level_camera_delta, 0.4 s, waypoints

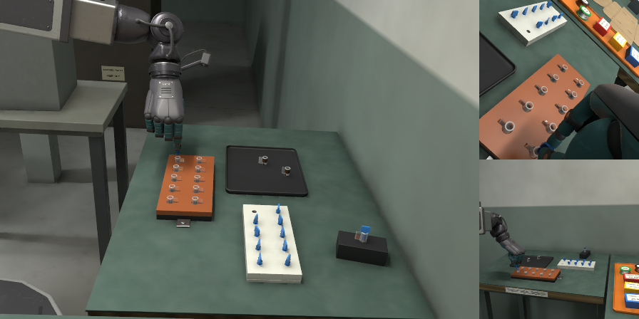R -111 431 880, 0 99 13, 13 13 -98, 0, tips 22 39 122, 21 55 121, 6 29 74, -7 27 66, -18 29 66. Base. Camera 495, 3 46 89, 100 -7 0

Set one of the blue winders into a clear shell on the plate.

R500513500500500500501t501503499i500497499m500500500r500500501l502500498 B500500500
